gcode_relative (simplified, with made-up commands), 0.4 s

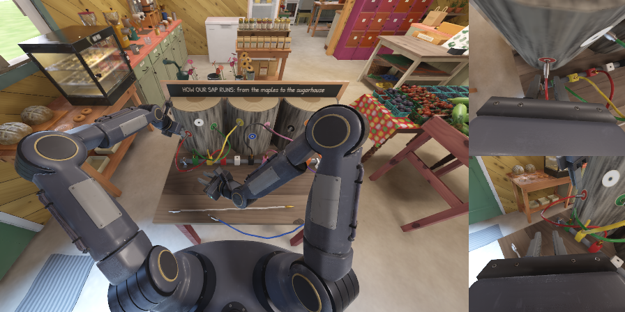R 400 130 215, 55 73 -39, 82 -55 12, 23. L 656 278 229, 46 -18 -87, -36 -93 0, 26. Base. Head 0 50. Camera 50 1 772, 64 0 -77, 0 -100 0

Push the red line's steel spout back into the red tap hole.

T2 G91 G1 X12.5 Y-5.2 Z-26.4
